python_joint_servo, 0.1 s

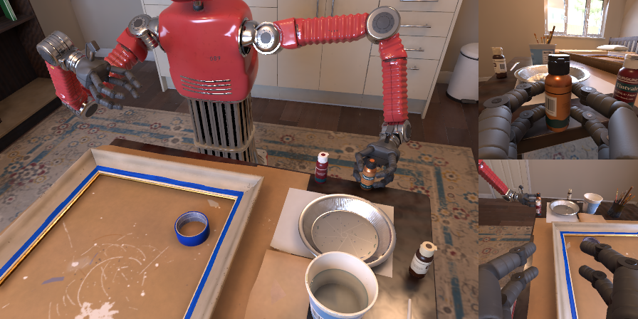R joints 69 26 -20 111 93 -87 67, 525 -40 264, 11 89 -45, 99 -7 11, 55, tips 18 -36 147, 18 36 147, -18 36 147, -18 -36 147. L joints 37 104 -83 93 -114 -65 -68, 446 613 38, 95 -31 -1, -31 -95 0, 30, tips 18 23 147, 18 -24 147, -18 -23 147, -18 23 147. Torso joints 240. Camera 1212 536 714, -71 -28 -64, -31 95 -7
right.servo_j([1.211, 0.449, -0.354, 1.945, 1.632, -1.511, 1.177])
right.gripper.move(0.055)
right.move_thumb(0.018, -0.036, 0.147)
right.move_index(0.018, 0.036, 0.147)
right.move_middle(-0.018, 0.036, 0.147)
right.move_ring(-0.018, -0.036, 0.147)
left.servo_j([0.638, 1.808, -1.449, 1.615, -1.993, -1.131, -1.193])
left.gripper.move(0.030)
left.move_thumb(0.018, 0.023, 0.147)
left.move_index(0.018, -0.024, 0.147)
left.move_middle(-0.018, -0.023, 0.147)
left.move_ring(-0.018, 0.023, 0.147)
torso.move(0.240)

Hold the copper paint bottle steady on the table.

right.gripper.move(0.056)
right.move_thumb(0.018, -0.035, 0.146)
left.gripper.move(0.013)
left.move_thumb(0.018, 0.008, 0.142)
left.move_index(0.018, -0.002, 0.139)
left.move_middle(-0.018, -0.002, 0.139)
left.move_ring(-0.018, 0.002, 0.139)
